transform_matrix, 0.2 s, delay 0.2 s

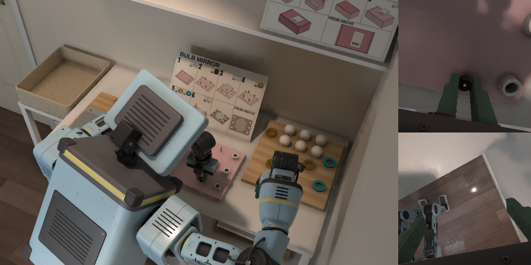R 365 -432 268, 0 0 -100, 0 -100 0, 110. L 424 -93 52, 1 0 -100, 24 -97 1, 16. Base. Camera -417 -737 1470, 53 42 -74, 64 -77 2
right matrix: 1.000 -0.001 0.001 0.365 -0.001 -1.000 0.000 -0.432 0.001 0.000 -1.000 0.268; gripper: 0.110
left matrix: 0.970 0.244 0.006 0.424 0.244 -0.970 -0.004 -0.093 0.005 0.006 -1.000 0.052; gripper: 0.016
base: 0.000 0.000 0.000

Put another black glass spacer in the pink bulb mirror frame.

left matrix: 0.970 0.244 0.007 0.425 0.244 -0.970 -0.005 -0.093 0.006 0.006 -1.000 0.038; gripper: 0.000
